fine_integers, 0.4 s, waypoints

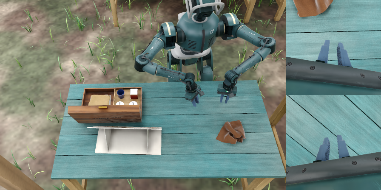R 483 -121 140, 25 23 -94, 67 -74 0, 20. L 500 59 139, 16 -7 -99, -41 -91 0, 20. Base. Camera 1352 -554 1558, -58 6 -82, 17 98 -4
48349,-12078,13979,-27761,-10605,-4925,1989,49971,5916,13896,30285,-6524,2605,2039,0,0,0

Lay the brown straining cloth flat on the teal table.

48353,-12093,13973,-27753,-10601,-4932,1989,49971,5893,13872,30296,-6525,2601,2039,-82,3633,514
